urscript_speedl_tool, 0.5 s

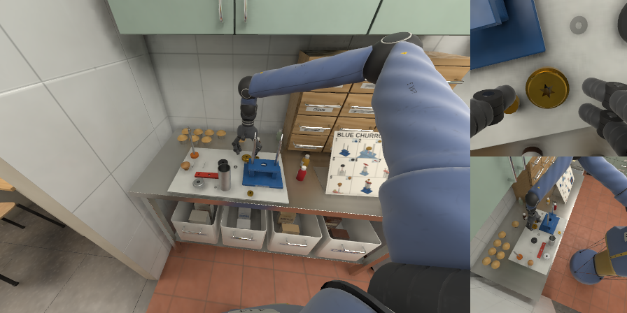R 63 558 696, 0 100 0, -91 0 40, 69, tips 0 -47 177, 15 45 178, -15 45 178. Base. Head -14 40. Camera 632, 0 65 76, 100 0 0

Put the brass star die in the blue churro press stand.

speedl(in_tool([-0.010, -0.006, 0.064, 0.00, 0.00, 0.00]), a=5)
rq_move(162)
set_thumb([0.000, 0.016, 0.000])
set_index([0.000, -0.013, 0.000])
set_middle([0.000, -0.013, 0.000])
set_base([0.000, 0.000, 0.000])
set_head([0.00, 0.00])
